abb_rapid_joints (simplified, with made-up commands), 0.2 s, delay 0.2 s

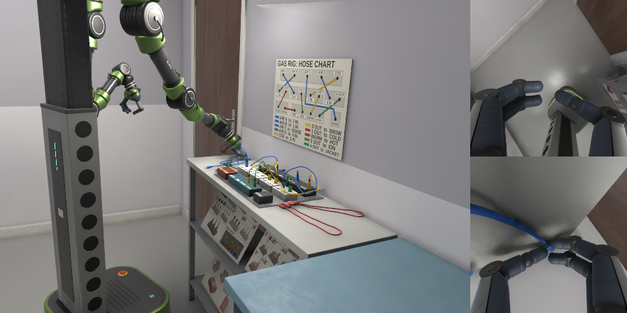R joints -14 32 38 -47 -58 -24, 751 -128 858, 70 11 -71, 13 95 28, 2, tips 0 -9 128, 12 12 131, -12 6 129. L joints 26 -14 141 27 -109 100, 358 341 1059, 11 33 -94, 48 -84 -24, 16, tips 0 17 130, 12 -16 131, -12 -16 130. Torso joints 744. Base. Camera -699 -1442 1334, 71 66 -24, 69 -72 3
T_ROB_R: MoveAbsJ [-14.4,31.9,38.3,-47.2,-57.6,-24.4], v10, fine, tool0;
T_ROB_R: g_MoveTo 1.5;
T_ROB_R: Set_thumb [0.0,-9.4,128.4];
T_ROB_R: Set_index [11.5,12.4,130.9];
T_ROB_R: Set_middle [-11.5,6.0,128.7];
T_ROB_L: MoveAbsJ [25.8,-14.3,140.7,27.2,-109.4,100.2], v10, fine, tool0;
T_ROB_L: g_MoveTo 16.1;
T_ROB_L: Set_thumb [0.0,17.1,129.8];
T_ROB_L: Set_index [11.5,-16.0,130.7];
T_ROB_L: Set_middle [-11.5,-16.1,130.5];
Set_torso [744.4];
Set_base [0.0,0.0,0.0];

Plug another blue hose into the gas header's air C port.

T_ROB_R: MoveAbsJ [-14.5,29.6,45.4,-45.2,-61.1,-28.4], v150, fine, tool0;
T_ROB_R: g_MoveTo 0.0;
T_ROB_R: Set_thumb [0.0,-8.9,129.0];
T_ROB_R: Set_index [11.5,6.3,128.4];
T_ROB_R: Set_middle [-11.5,6.5,129.7];
T_ROB_L: MoveAbsJ [25.8,-14.4,140.7,27.2,-109.5,100.2], v10, fine, tool0;
T_ROB_L: Set_thumb [0.0,17.6,130.0];
T_ROB_L: Set_index [11.5,-15.5,131.1];
T_ROB_L: Set_middle [-11.5,-15.3,130.9];
Set_base [-0.1,0.1,0.0];
